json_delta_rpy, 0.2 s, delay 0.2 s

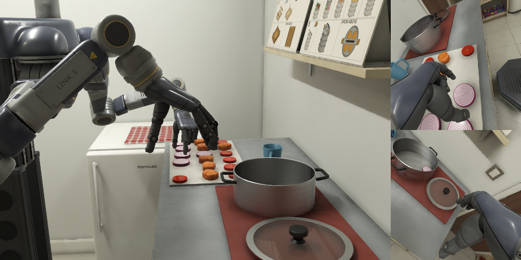R 358 -332 272, 0 0 -100, 99 17 0, 96, tips 15 -12 123, 21 106 124, 4 106 125, -13 107 122, -28 104 102. L 356 310 67, -16 -8 -98, -43 90 -1, 50, tips 15 -3 124, 15 -91 125, 6 -43 74, -10 -41 66, -21 -39 60. Base. Camera 358 -1072 490, 4 97 -25, 100 -5 -2

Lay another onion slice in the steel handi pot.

{"left": {"position": {"x": 0.2, "y": -2.3, "z": -18.7}, "grip": 0.42, "thumb": {"thumb_x": 0.0, "thumb_y": -1.0, "thumb_z": 0.0}, "index": {"index_x": 0.0, "index_y": 2.0, "index_z": 0.0}}}
